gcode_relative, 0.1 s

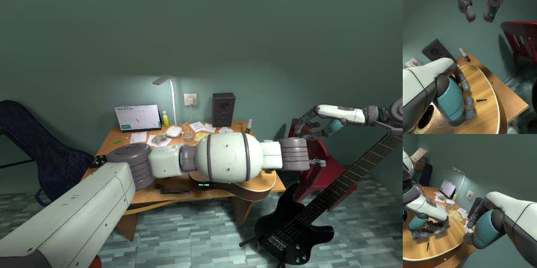R 622 -446 270, 19 38 -91, 76 53 38, 4, tips 21 40 154, 24 76 155, 8 55 93. L 598 -319 128, 9 -2 -100, -98 16 -9, 6, tips 24 -39 133, 26 -77 135, 9 -54 92. Base. Head -6 40. Camera 225 -8 636, 76 -8 -64, -10 -99 0

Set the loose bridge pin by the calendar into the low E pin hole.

T1 G91 G1 X0.0 Y0.0 Z0.0 A0.0 B0.0 C0.0 S4.8
T2 G91 G1 X0.0 Y0.0 Z0.0 A0.0 B0.0 C0.0 S6.8
